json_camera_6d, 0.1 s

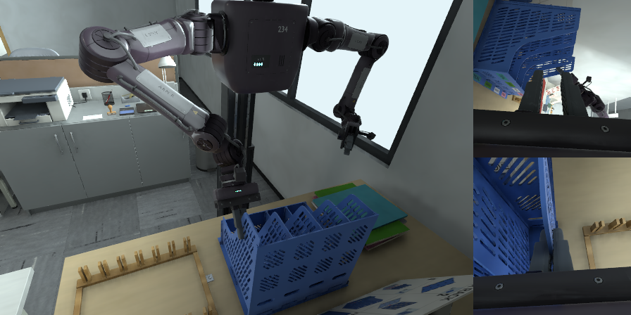R 16 191 616, 18 98 -11, -94 14 -30, 2. L 436 -32 962, -39 59 -71, -2 -77 -64, 20. Base. Camera 728, 4 -85 -53
{"right": {"position": [0.016, 0.191, 0.616], "rotation": [0.280, -0.159, -0.947, -0.944, 0.137, -0.302], "gripper": 0.002}, "left": {"position": [0.436, -0.032, 0.962], "rotation": [0.920, 0.238, -0.313, -0.016, -0.772, -0.635], "gripper": 0.020}, "base": [0.000, 0.000, 0.000]}

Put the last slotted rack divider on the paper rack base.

{"right": {"position": [0.015, 0.208, 0.627], "rotation": [0.281, -0.158, -0.947, -0.943, 0.138, -0.303], "gripper": 0.000}, "left": {"position": [0.436, -0.033, 0.962], "rotation": [0.920, 0.237, -0.313, -0.017, -0.772, -0.635], "gripper": 0.020}, "base": [0.000, 0.000, 0.000]}
